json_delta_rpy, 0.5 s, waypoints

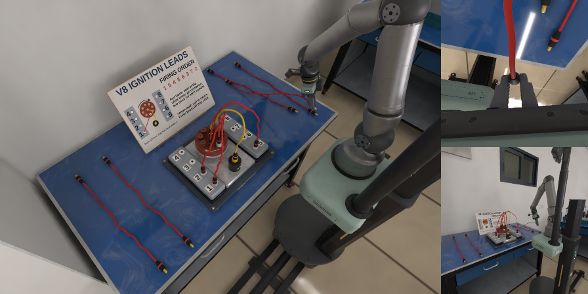R 308 -103 947, -34 -10 -94, 34 -94 -3, 15. Base. Camera 12 725 1768, 41 -39 -82, -69 -72 0

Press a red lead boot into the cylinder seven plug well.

{"arm": {"position": {"x": 75.6, "y": 142.8, "z": 9.1}, "rotation": {"roll": 10.7, "pitch": -26.5, "yaw": 16.0}, "grip": 0.00}, "base": {"forward": 0.0, "left": 0.2, "turn_left": 0.0}}
